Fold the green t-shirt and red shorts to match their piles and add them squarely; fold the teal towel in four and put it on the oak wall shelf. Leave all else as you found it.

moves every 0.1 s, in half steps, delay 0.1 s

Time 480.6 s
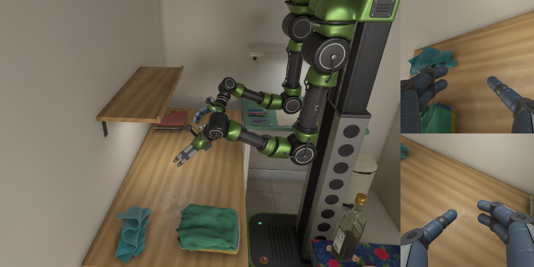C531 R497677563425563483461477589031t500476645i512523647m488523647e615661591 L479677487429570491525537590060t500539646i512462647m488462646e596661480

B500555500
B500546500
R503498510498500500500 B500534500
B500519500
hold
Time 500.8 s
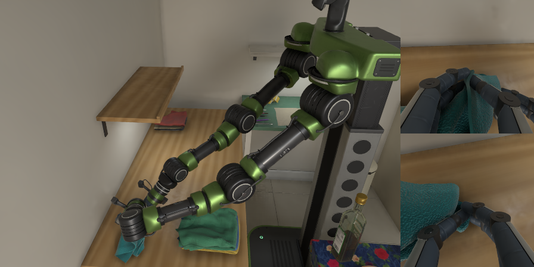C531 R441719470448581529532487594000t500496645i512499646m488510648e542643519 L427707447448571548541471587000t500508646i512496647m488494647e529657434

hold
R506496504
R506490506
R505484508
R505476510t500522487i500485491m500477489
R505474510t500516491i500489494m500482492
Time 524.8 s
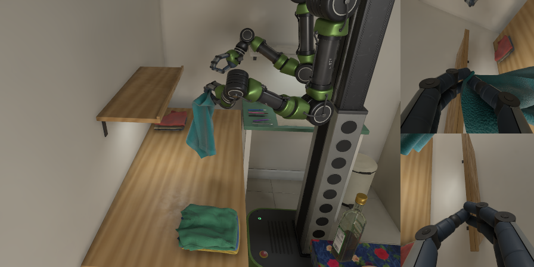C531 R517615603416522451473404503000t500495644i512503646m488503646e631620598 L509616526453516587528596497000t500507645i512496646m488495647e607622498

hold
hold
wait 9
R505508492492500497500i500501500 L502496502
R505518482484502497500t500495501i500506501m500504501 L502492504500498502500
R506532468474504494500t500481502i500517502m500515501 L499488508498494502500
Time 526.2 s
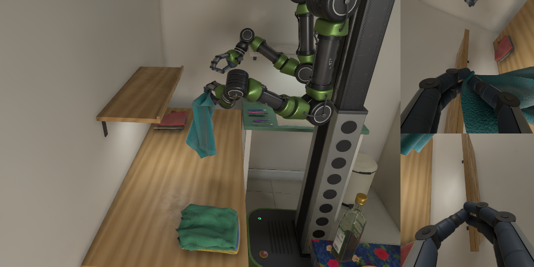C531 R517616602416522450472404505000t500495644i512504646m488503646e632620598 L509616526453516587528596497000t500507645i512496646m488495647e607622498

R507540460469504492500t500471501i500522501m500528500 L499484508498492502500
R509544457465504491500t500475500i500525500m500524500 L497482510498490502500
R509546455463504491500m500518500 L497482510498492502500
R507546454463504491500 L497482510498492502500
R507548452463504491500t500498500 L497482510498492502500
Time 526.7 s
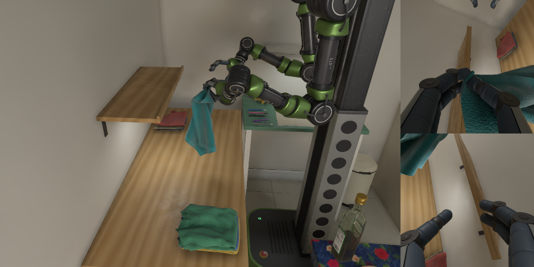C531 R518624594416515449468409527047t500466645i512531647m488530647e638619597 L508613528448517584527596497000t500507645i512496646m488495647e608622498

R507546454463504491500 L497482510498490502500
R509548455463504491500 L497482510498490502500
R509546455463504491500t500501500 L497482510498490502500
R507546452463504491500 L497484510498492502500
R507546452461502491500 L497482510498492502500
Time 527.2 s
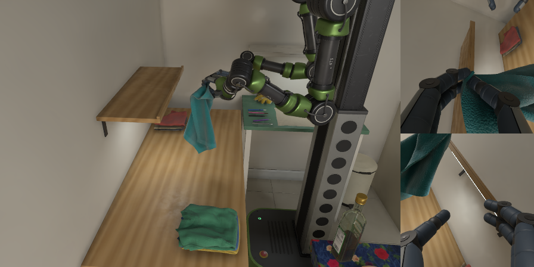C531 R519635583414505449464424553051t500465645i512534647m488533647e643617598 L506609530442518580526597497000t500507645i512496646m488495647e609622498

R507548452461502491500 L497484510498492502500
R507548454463504491500 L497482510498492502500
R507546454463504489500 L497482512498492502500
R507546454463504489500 L497482510498490502500
R507546452463504491500 L497482510498490502500
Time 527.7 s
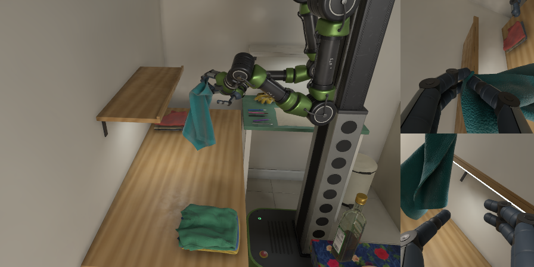C531 R520644574413497451461444573050t500466645i512534647m488533647e644617602 L505606532437519576525597497000t500507645i512496646m488495647e609622497

R507546452463504491500 L497482510498490502500
R507546452463504491500 L497484510498492502500
R507546454463504491500 L497484510498492500500
R507548454463502491500i500499500 L497484510498492502500
R507548452463502491500 L497482510498490502500
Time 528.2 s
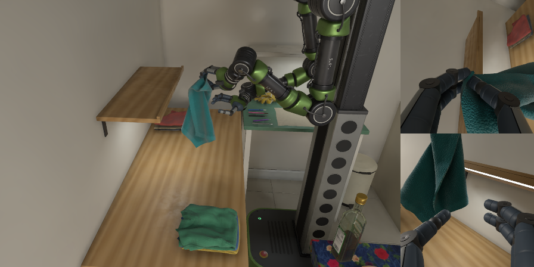C531 R521654564411489455461468586050t500466645i512534647m488533647e641618608 L504602534433519571525597497000t500507645i512496646m488495647e609622497

R507546452463504491500 L495482510498490502500
R507546452463504489500 L497482510498490502500
R507546454465504489500 L497482510498492502500
R507538462471502492500 L497486510498494502500
R506530470476502494500 L498490506
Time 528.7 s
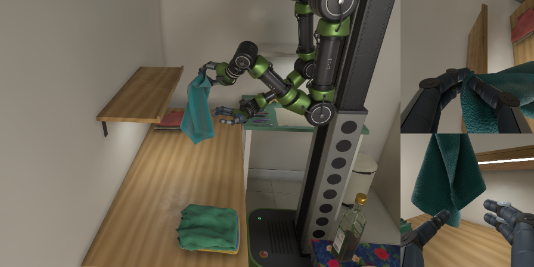C531 R521663555409484461462492592050t500466645i512533647m488533647e632620612 L503599536428520567524597497000t500507645i512496646m488495647e608622496

L500494504500496500500
hold
hold
hold
hold
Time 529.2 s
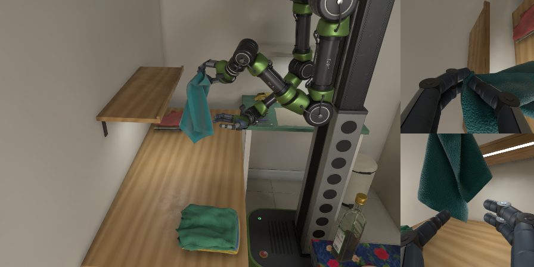C531 R522666552409483463462500593050t500466645i512533647m488533647e629621613 L502599537427520565524597498000t500507645i512496646m488495647e608622496

R502500500
hold
hold
hold
hold
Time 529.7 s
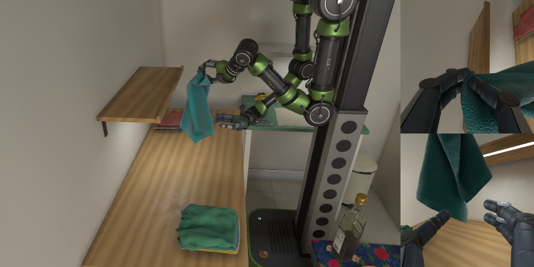C531 R522666552409483463462500593050t500466645i512533647m488533647e629621612 L502599536427520565524597498000t500507645i512496646m488495647e608622496

hold
hold
hold
hold
hold
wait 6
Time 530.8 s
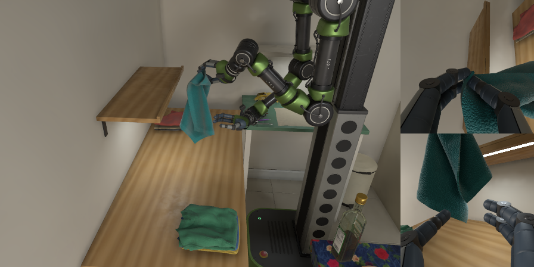C531 R522666552409483463462500593050t500466645i512533647m488533647e629621612 L502599536427520565524597498000t500507645i512496646m488495647e608622496

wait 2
R496498494498504502500t500505500i500495500m500495500
R491498487498508504500
R481496479498514506500t500505500i500495500m500495500
R476496476497518508500m500497499
R472496474497520510500t500510498i500492498m500492498
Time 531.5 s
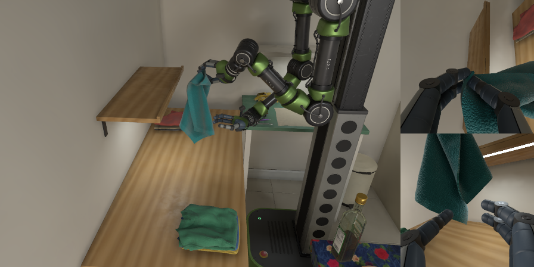C531 R520665550408480467467500594040t500471645i512528647m488528647e625622613 L503599537427520565524597498000t500507645i512496646m488495647e608622496

R472498476497520510500t500503499i500497499m500497499
R470496478497520510500t500499500i500501500m500501500
R469494480497520510500t500496501i500503501m500503501
R469492484
R467490488
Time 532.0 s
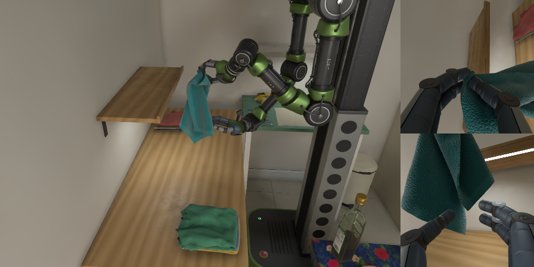C531 R512664546405473482481500598037t500473645i512526646m488526646e616623609 L502599536427520565524597498000t500507645i512496646m488495647e608622496

R467490492
R467490492
R464488493
R464486493
R470488498
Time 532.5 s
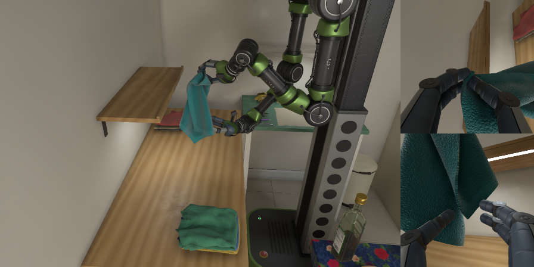C531 R505663544405472483482500598037t500472645i512527646m488527646e611623605 L502599536427520565524597498000t500507645i512496646m488495647e608622496

R478490498
hold
R496496500
hold
hold
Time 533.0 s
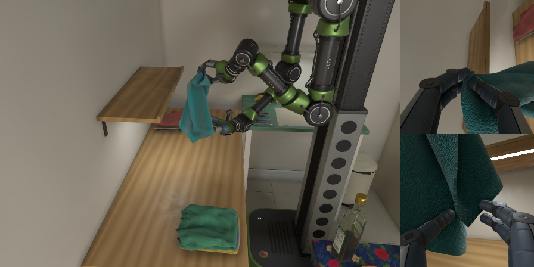C531 R501661544405472483482500598037t500472645i512527646m488527646e609623605 L502599536427520565524597498000t500507645i512496646m488495647e608622496

hold
hold
hold
hold
hold
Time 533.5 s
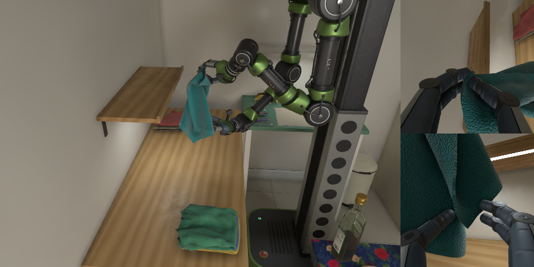C531 R501661544405472483482500598037t500472645i512527646m488527646e609623605 L502599536427520565524597498000t500507645i512496646m488495647e608622496

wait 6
Rt500502500i500498500m500498500
R502496500t500504500i500495500m500495500
R500496500t500504500
R500494500t500504500i500495500m500495500
R498494500t500504500i500495500m500495500
Rt500504500i500495500m500495500
Rt500504500i500495500m500495500
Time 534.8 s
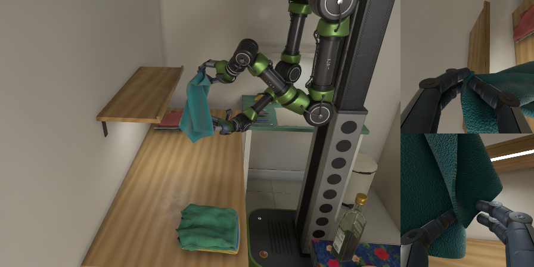C531 R501660544405472483482500598025t500478645i512520646m488520647e609623605 L502599536427520565524597498000t500507645i512496646m488495647e608622496

Rt500504500i500495500m500495500
Rt500504500i500495500m500495500
Rt500504500i500495500m500495500
Rt500504500i500495500m500495500
Rt500504500i500495500m500495500
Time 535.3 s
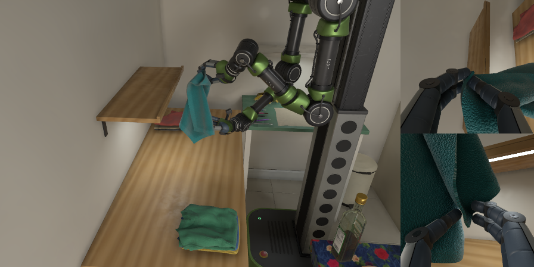C531 R501660544405472483482500598012t500484645i512513647m488513647e609623605 L502599536427520565524597498000t500507645i512496646m488495647e608622496

Rt500504500i500495500m500495500
Rt500504500i500495500m500495500
Rt500504500i500495500m500495500
Rt500504500i500495500m500495500
Rt500505500i500494500m500494500
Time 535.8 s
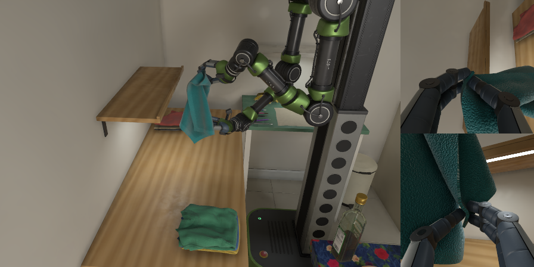C531 R501660544405472483482500598001t500489646i512507647m488507647e609623605 L502599536427520565524597498000t500507645i512496646m488495647e608622496

Rt500506499i500493499m500493499
Rt500507497i500494497m500494497
Rt500517492i500486493m500486493
Rt500526486i500479489m500480489
Rt500527484i500478488m500478488
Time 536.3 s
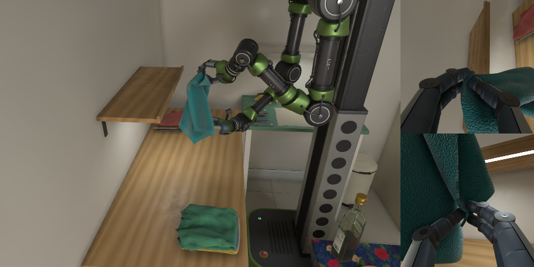C531 R501660544405472483482500598000t500489646i512506648m488505648e609623605 L502599536427520565524597498000t500507645i512496646m488495647e608622496

Rt500527485
hold
hold
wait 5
R505498514508500499500 L504500500500502500500
R510498529516500499500 L506504498
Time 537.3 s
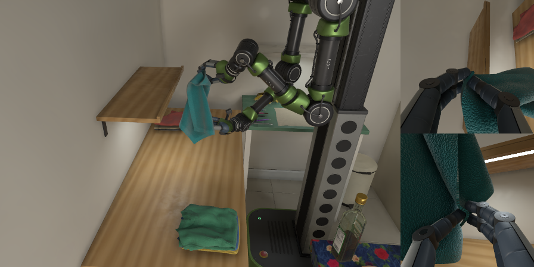C531 R501660544405473483482500598000t500489646i512505647m488505647e610623605 L502599536427520565524597498000t500507645i512496646m488495647e608622496

R515496547526500498500 L508510499500504500500
R518492557532500498500 L510514497500506500500
R520490564536500499500 L510516497502506500500
R519488566538500499500 L510516497502506498500
R518488563538500497500 L508516497502506498500
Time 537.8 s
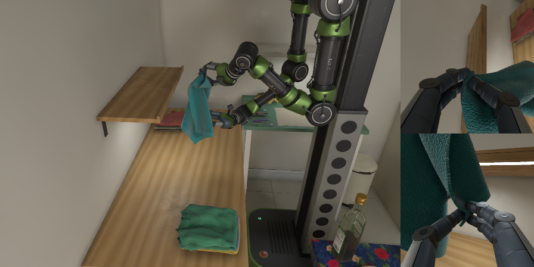C531 R504659556405479476481476595000t500489646i512505647m488505647e622622610 L504602536430520568524597497000t500507645i512496646m488495647e610622496

R518486561538500497500 L508516497502506498500
R518484559538500497500 L508516497502506500500
R518482557538500499500 L510518495500506500500
R518480555540500499500 L510518495500506500500
R518480553540500497500 L510518495502506498500
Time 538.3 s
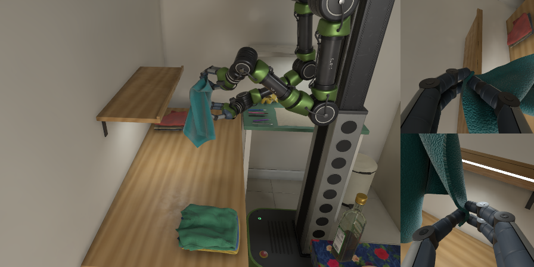C531 R508656568405489471480451585000t500490646i512505647m488504647e635620610 L505606535433519572525597497000t500507645i512496646m488495647e612622497

R518478551540500497500m500479489 L510516497502506498500
R519478549538500497500 L510516495502506498500
R517478545538500497500 L510518495500506500500
R517476543538500497500 L510518495502506500500
R517472543538500497500 L510518497502506500500
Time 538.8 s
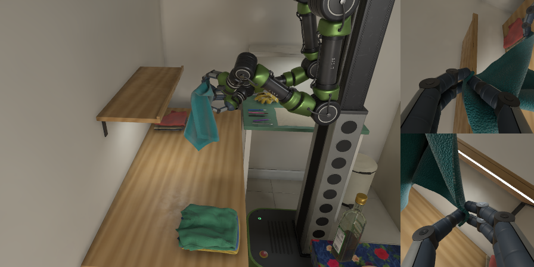C531 R511652577405499469478432570000t500490646i512505647m488504647e643618607 L507609534436519574526597497000t500507645i512496646m488495647e614622497

R517466543538500499500 L510518497502506500500
R515462541538500499500 L510518497500508498500
R515456539540500499500 L510518495500508498500
R515452537540502497500 L510518495
R515448537540502497500 L510518495502506500500
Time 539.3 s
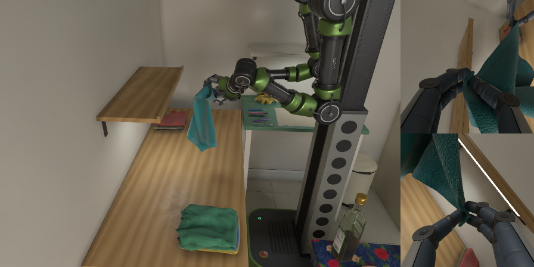C531 R514645585405509470477416549000t500490646i512504647m488504647e648616604 L509613533440519578526596497000t500507645i512496646m488495647e616622498

R516442535538500497500 L510520495502506500500
R516438535538500497500 L510520495502506498500
R516436531538500497500 L510520495502506498500
R516434531538500499500 L510520495502506498500
R514430529538500499500 L510520495500506500500
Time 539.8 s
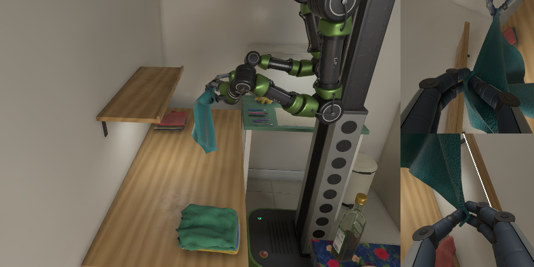C531 R517633592405519474474406524000t500490646i512504647m488503647e650615603 L511617533443518580527596497000t500507645i512496646m488495647e617621499

R514430527538500499500 L510518495500506500500
R511438521532500498500 L510516497500506500500
R509454517524500498500 L508512497
R507472511514500499500
hold
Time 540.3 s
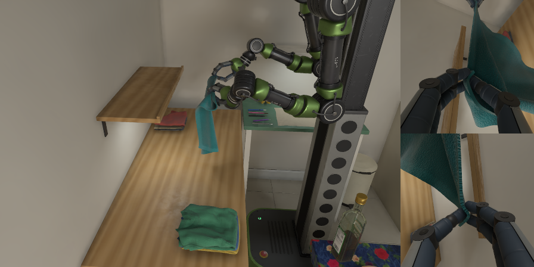C531 R519621596406526478473404503000t500490646i512505647m488503647e649615605 L512621533447518583527596497000t500507645i512496646m488495647e618621499

hold
R502498502
hold
hold
hold
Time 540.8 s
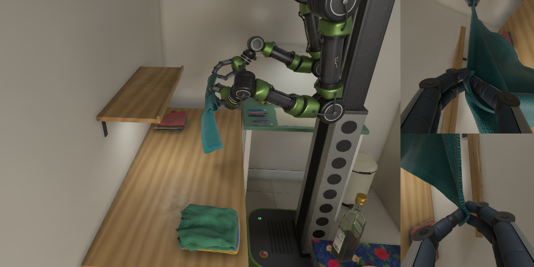C531 R519621596406526478473404503000t500490646i512505647m488503647e649615605 L512621533447518583527596497000t500507645i512496646m488495647e618621499

hold
hold
hold
hold
hold
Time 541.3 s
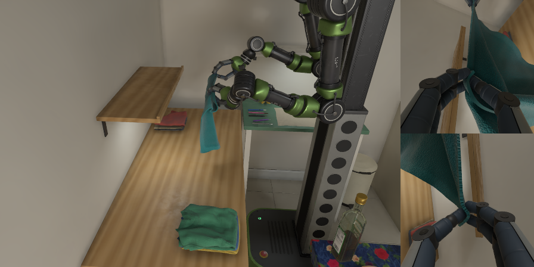C531 R519621596406526478473404503000t500490646i512505647m488503647e649615605 L512621533447518583527596497000t500507645i512496646m488495647e618621499

hold
hold
hold
hold
hold
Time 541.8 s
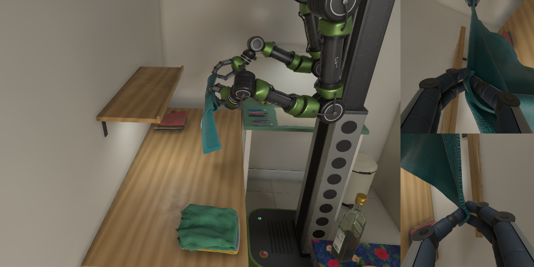C531 R519621596406526478473404503000t500490646i512505647m488503647e649615605 L512621533447518583527596497000t500507645i512496646m488495647e618621499

hold
hold
hold
hold
hold
